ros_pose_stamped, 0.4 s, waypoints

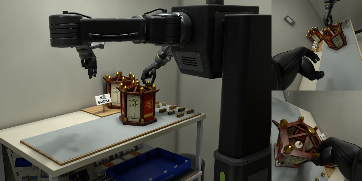R 538 -98 189, 0 0 -100, 71 71 0, 12, tips 13 31 104, 18 55 106, 3 56 105, -8 34 55, -18 33 50. L 451 275 285, 0 0 -100, -76 65 0, 34, tips 13 -16 104, 20 -63 106, 5 -63 105, -8 -34 56, -18 -33 50. Base. Camera -704 883 507, 79 -57 -22, -58 -81 0
right_pose: {position: {x: 0.5378, y: -0.0976, z: 0.1888}, orientation: {x: -0.383, y: -0.924, z: 0.001, w: 0.000}}
right_gripper: {position: 0.0124}
right_thumb: {thumb_x: 0.0126, thumb_y: 0.0307, thumb_z: 0.1045}
right_index: {index_x: 0.0177, index_y: 0.0553, index_z: 0.1061}
right_middle: {middle_x: 0.0027, middle_y: 0.0561, middle_z: 0.1052}
right_ring: {ring_x: -0.0081, ring_y: 0.0339, ring_z: 0.0551}
right_little: {little_x: -0.0181, little_y: 0.0330, little_z: 0.0504}
left_pose: {position: {x: 0.4508, y: 0.2748, z: 0.2850}, orientation: {x: 0.417, y: -0.909, z: 0.001, w: 0.002}}
left_gripper: {position: 0.0338}
left_thumb: {thumb_x: 0.0127, thumb_y: -0.0163, thumb_z: 0.1043}
left_index: {index_x: 0.0197, index_y: -0.0625, index_z: 0.1057}
left_middle: {middle_x: 0.0050, middle_y: -0.0628, middle_z: 0.1054}
left_ring: {ring_x: -0.0084, ring_y: -0.0335, ring_z: 0.0558}
left_little: {little_x: -0.0178, little_y: -0.0328, little_z: 0.0501}
base: {forward: 0.0000, left: 0.0000, turn_left: 0.000}

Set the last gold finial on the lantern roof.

right_pose: {position: {x: 0.5378, y: -0.0977, z: 0.1954}, orientation: {x: -0.383, y: -0.924, z: 0.001, w: 0.000}}
right_gripper: {position: 0.0168}
right_thumb: {thumb_x: 0.0125, thumb_y: 0.0280, thumb_z: 0.1046}
right_index: {index_x: 0.0177, index_y: 0.0577, index_z: 0.1061}
right_middle: {middle_x: 0.0026, middle_y: 0.0588, middle_z: 0.1056}
right_ring: {ring_x: -0.0089, ring_y: 0.0340, ring_z: 0.0552}
right_little: {little_x: -0.0171, little_y: 0.0331, little_z: 0.0504}
left_pose: {position: {x: 0.4511, y: 0.2749, z: 0.2849}, orientation: {x: 0.417, y: -0.909, z: 0.001, w: 0.002}}
left_gripper: {position: 0.0335}
left_thumb: {thumb_x: 0.0128, thumb_y: -0.0164, thumb_z: 0.1043}
left_index: {index_x: 0.0190, index_y: -0.0624, index_z: 0.1056}
left_middle: {middle_x: 0.0048, middle_y: -0.0627, middle_z: 0.1059}
left_ring: {ring_x: -0.0085, ring_y: -0.0341, ring_z: 0.0556}
left_little: {little_x: -0.0174, little_y: -0.0326, little_z: 0.0503}
base: {forward: 0.0001, left: 0.0000, turn_left: 0.000}
